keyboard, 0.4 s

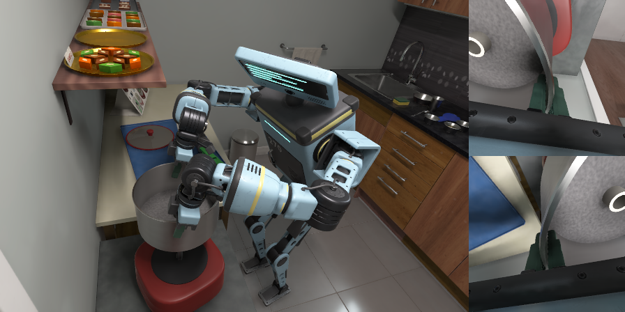R -138 616 742, -26 97 -4, 19 1 -98, 6. L -90 619 501, -25 97 -4, 18 1 -98, 6. Base. Camera 870, 6 58 81, 99 -10 0

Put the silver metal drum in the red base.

R> d11 f18 s33 x6 L> d8 f18 s33 e1 x6
